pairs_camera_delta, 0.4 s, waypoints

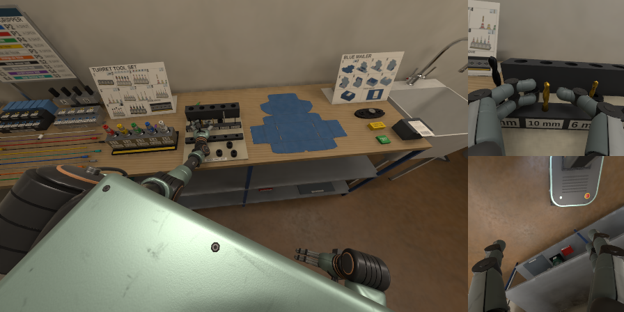R 307 394 567, 0 54 84, -91 -35 23, 126, tips 0 -75 146, 12 74 147, -12 74 147. L -191 -208 933, -10 -80 59, 100 -9 5, 28, tips 0 24 129, 12 -22 131, -12 -22 130. Base. Head 24 57. Camera 737, 0 -55 -84

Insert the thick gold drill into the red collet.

R: position x=+0 y=+0 z=+0 thumb thumb_x=+0 thumb_y=+0 thumb_z=+0 index index_x=+0 index_y=+0 index_z=+0 middle middle_x=+0 middle_y=+0 middle_z=+0 | L: position x=-1 y=-2 z=+1 rotation rx=-0.1 ry=-0.5 rz=+0.3 grip=+1 thumb thumb_x=+0 thumb_y=+0 thumb_z=+0 index index_x=+0 index_y=+0 index_z=+0 middle middle_x=+0 middle_y=+0 middle_z=+0 | base forward=+0 left=+0 turn_left=+0.0 | head pan=-0.1 tilt=+0.0
